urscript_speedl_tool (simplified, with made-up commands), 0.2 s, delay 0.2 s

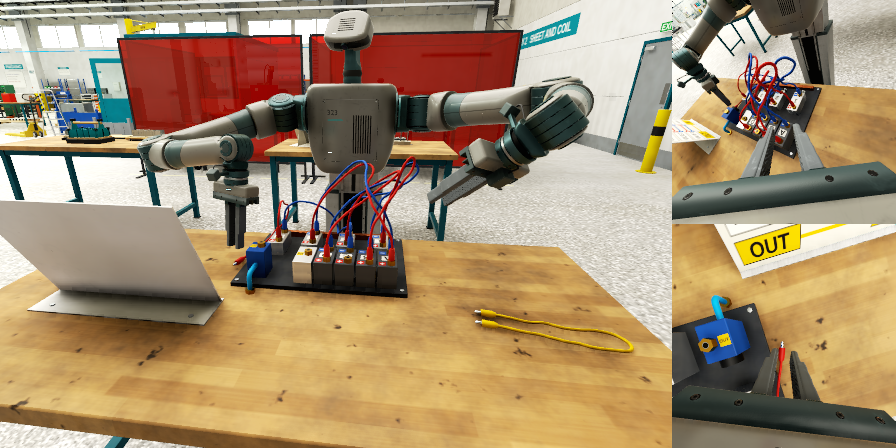R -280 401 903, -8 99 -12, -84 0 54, 22. L 227 222 739, -49 66 57, 86 28 42, 34. Base. Camera 1327, 0 36 93, 100 0 0

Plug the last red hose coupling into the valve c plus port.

right: speedl(in_tool([-0.006, -0.001, 0.049, 0.02, -0.04, -0.10]), a=5)
right: rq_move(210)
left: speedl(in_tool([0.000, 0.000, 0.000, 0.00, 0.00, 0.00]), a=5)
left: rq_move(187)
set_base([0.000, 0.000, 0.00])
